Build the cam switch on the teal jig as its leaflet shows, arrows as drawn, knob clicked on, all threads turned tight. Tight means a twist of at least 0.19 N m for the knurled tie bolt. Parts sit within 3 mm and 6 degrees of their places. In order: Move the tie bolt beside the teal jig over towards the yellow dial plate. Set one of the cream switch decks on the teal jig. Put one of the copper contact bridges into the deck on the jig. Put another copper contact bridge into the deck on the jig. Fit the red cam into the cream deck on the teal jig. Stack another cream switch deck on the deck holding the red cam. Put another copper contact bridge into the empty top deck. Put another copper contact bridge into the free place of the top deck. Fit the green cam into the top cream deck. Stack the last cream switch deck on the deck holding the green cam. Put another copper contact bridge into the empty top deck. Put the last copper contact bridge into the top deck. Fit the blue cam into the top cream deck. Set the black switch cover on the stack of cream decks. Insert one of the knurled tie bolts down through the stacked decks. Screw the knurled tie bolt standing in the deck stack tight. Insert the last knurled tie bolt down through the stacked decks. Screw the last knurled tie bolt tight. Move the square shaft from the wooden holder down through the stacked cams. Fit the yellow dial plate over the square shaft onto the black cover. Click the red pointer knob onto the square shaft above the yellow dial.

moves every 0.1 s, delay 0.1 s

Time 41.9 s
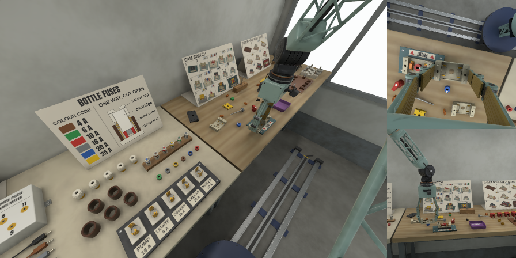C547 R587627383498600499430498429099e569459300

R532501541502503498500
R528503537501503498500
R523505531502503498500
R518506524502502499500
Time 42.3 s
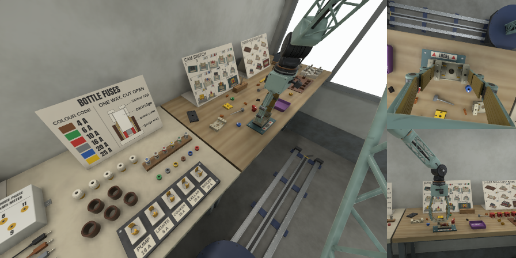C547 R600627399499600498427498432099e576467311

R511507513502501499500
R504508506
R500506501
hold
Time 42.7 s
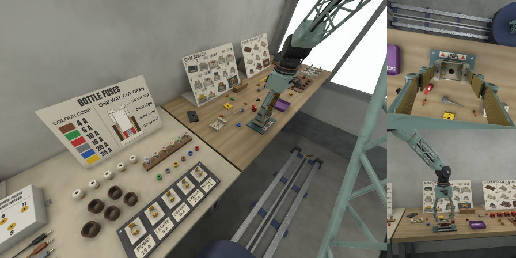C547 R604631404500600500426499433099e579471316

R500500500
hold
hold
hold
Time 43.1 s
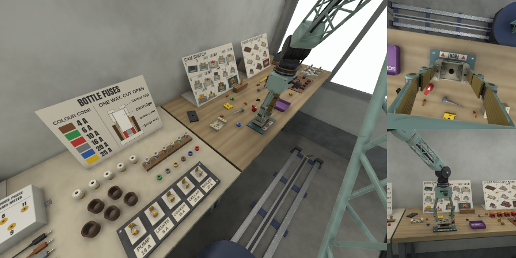C547 R604631404500600500426500433099e579471316

R500501500
R500503500
R500506500
R500508500
hold
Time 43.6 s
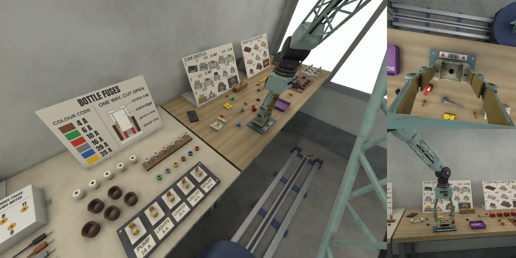C547 R604632404500600500426500433099e579472317

hold
hold
R500501500500500500510
hold
